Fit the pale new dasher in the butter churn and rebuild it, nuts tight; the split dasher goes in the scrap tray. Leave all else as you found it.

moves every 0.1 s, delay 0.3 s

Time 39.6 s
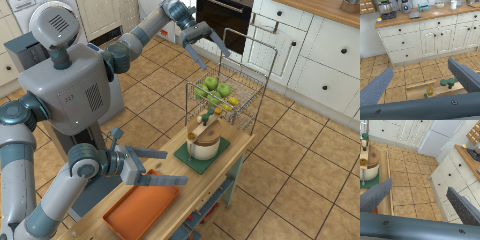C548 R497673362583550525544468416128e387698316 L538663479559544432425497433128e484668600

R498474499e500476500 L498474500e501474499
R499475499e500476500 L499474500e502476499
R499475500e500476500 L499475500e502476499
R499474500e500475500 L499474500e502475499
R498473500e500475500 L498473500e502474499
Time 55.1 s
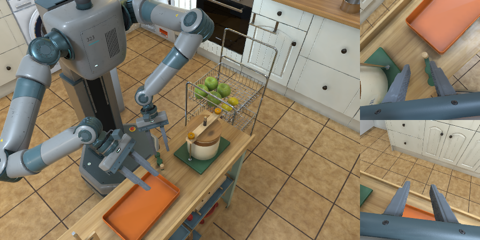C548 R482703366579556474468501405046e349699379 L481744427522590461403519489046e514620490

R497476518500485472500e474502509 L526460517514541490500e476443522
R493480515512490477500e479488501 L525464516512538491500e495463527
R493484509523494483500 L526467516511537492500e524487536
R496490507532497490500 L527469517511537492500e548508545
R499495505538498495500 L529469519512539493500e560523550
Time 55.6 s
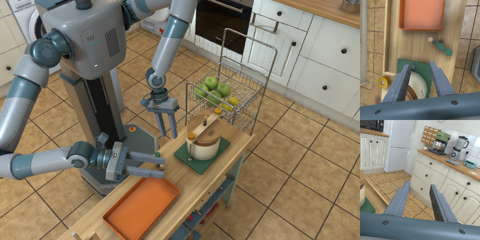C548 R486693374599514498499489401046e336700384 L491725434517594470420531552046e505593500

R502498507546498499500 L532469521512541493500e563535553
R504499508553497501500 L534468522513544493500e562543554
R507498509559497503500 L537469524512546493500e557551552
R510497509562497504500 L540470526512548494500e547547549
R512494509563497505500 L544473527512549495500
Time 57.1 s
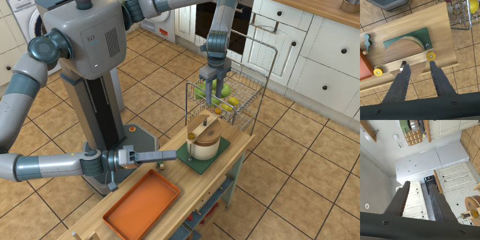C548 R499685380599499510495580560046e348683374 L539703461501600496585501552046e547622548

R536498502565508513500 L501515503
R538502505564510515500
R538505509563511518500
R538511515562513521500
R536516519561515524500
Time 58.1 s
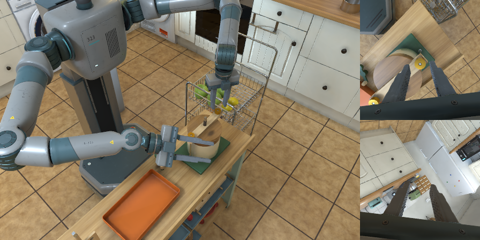C548 R529690386594535502527425560046e385652368 L543714464500600500596500527046e548629547

R486541561536532546500e572470529 L500499501
R474536563527533547500e571470534
R464530561519533547500e570472539
R458522554510530545500 L499499501
R457514545504526540500e556478540
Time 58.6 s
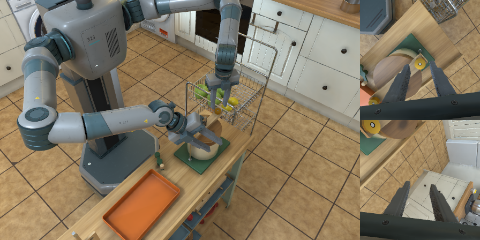C548 R531706406562579505579439490046e412638377 L543714464500600500596500527046e548629547

R461508534500520533500e545480536
R469504525498515525500e535486530
R479502516498510516500e524493521
R488501509499505509500e514499512
R494500503
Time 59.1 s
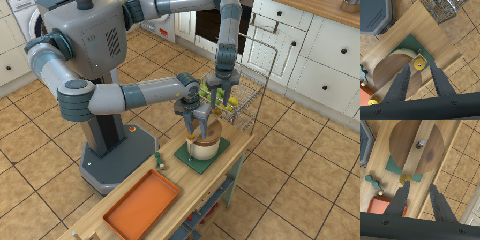C548 R516714426511599501587491451046e433628392 L543714464500600500596500527046e548629547

hold
hold
hold
hold
hold
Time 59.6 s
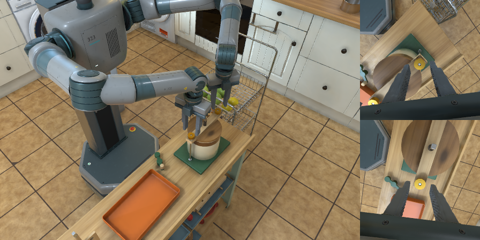C548 R512714429500600500584500446046e436627395 L543714464500600500596500527046e548629548

hold
R498499500 L498499499
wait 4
R498505500500501500500 L499505500500501500500
R498511500 L499511500
R498517500500502500500 L499517500
R499519500 L499518500
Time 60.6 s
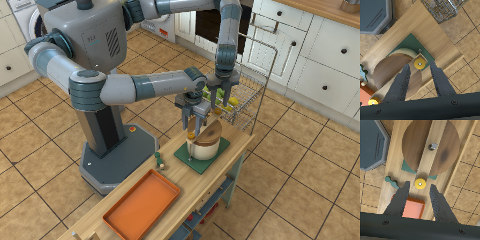C548 R512714429500600500584500446046e436627395 L543714464500600500596500527046e548629547

R499518500500502500500 L498517500
R499516500 L498515500e500506494
R499510500 L498510500e500505495
R498505500500500499460 L499505500500500499460e500503496
R498501500500500499460 L499501500500500499460e500503497
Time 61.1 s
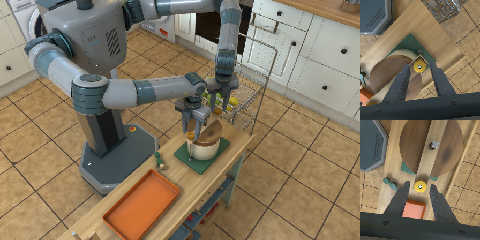C548 R512721428500600500583500444046e437631394 L543721464500600500597500526046e549633546

R498499501500500500460 L499499500500500500460e500502498
R498499501 L499499500500500500490
R498499501500496500500 L499499500500496500490
R498499501500477500500 L499499500500477500490
R498499501500454500500e501508499 L499499500500453500500
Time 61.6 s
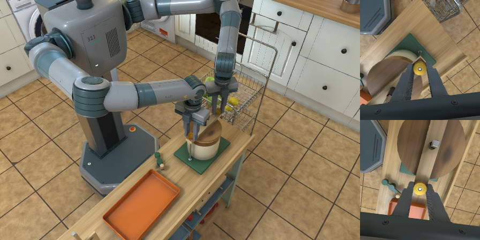C548 R512723428500600500583500444029e437632394 L543723464500600500597500526029e549633546

R498499501500435500500 L499499500500435500500
R498499501500427500500 L499499500500428500500e497491495
R498499501500424500500 L498499500500426500500
R498499501500424500500e502511499 L498499500500425500500
R498499501500424500500 L498499500500424500500
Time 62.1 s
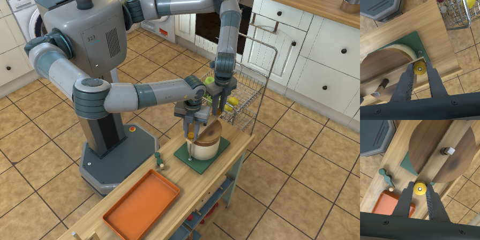C548 R512723428500600500600500501029e437635393 L543723464500600500564500577029e549632545

R498499501500424500500 L498499500500424499500
R498499501500424500500e501510499 L498499500500424499500e496491493
R498499501500424500500 L498499500500424500500
R498499501500423500500e502507500 L498499500500425500500e495489492
R498499501500423500500 L498499500500425500500
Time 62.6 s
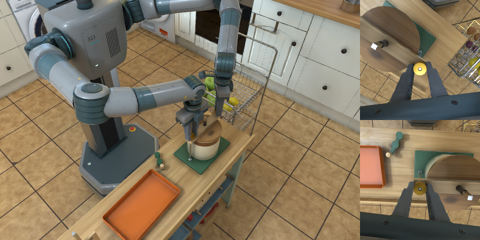C548 R512723428500600500557500582029e436639392 L543723464500600500474500597029e547627544

R498499500500424500500 L498499500500425500500
R498499500500424500500e502508500 L498499499500424500500e495490492
R498499500500424500500 L499499499500424500500
R498499500500424500500 L499499499500424500500e493486490
R498499500500424500500 L499499500500424500500
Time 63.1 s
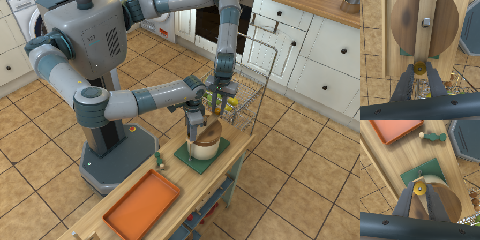C548 R512723429500600500455500589029e436642392 L543723464500600500403500524029e546622542

R498499500500424500500e502506501 L499499500500424499500
R498499500500424500500 L498499500500425499490
R498499500500424500500 L498499500500425499490e490484487
R498499500500425500500 L498499500500425499490
R498499500500425500500e502505501 L498499500500425499500
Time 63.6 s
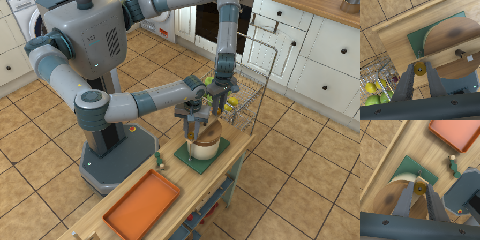C548 R512723429500600500400500503029e436644391 L543723464500600500433500426027e543616539

R498499500500425500500 L498499500500424500500
R498499500500424500500e501504501 L498499500500424500500e485481482
R498499500500426500500 L498499500500426500500
R498499500500443500500 L498499499500444500500
R498499500500467500500 L498499499500467500500
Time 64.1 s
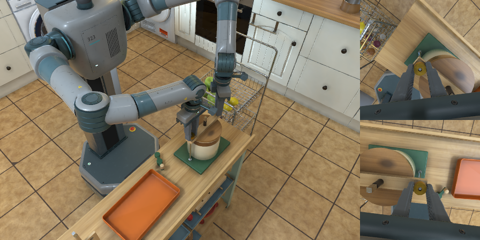C548 R512723429500600500449500414029e436646391 L543723464500600500532500405027e538608535

hold
R499499500500496500500
hold
hold
hold
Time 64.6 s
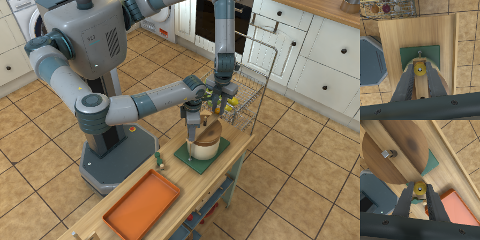C548 R512723428500600500508500400029e436646391 L543723464500600500581500441027e534603531

L499499500500500500500
hold
hold
hold
R498499500 L499499500500500500500
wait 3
R498499500500500500510 L499499500500500500512
hold
hold
R499499501
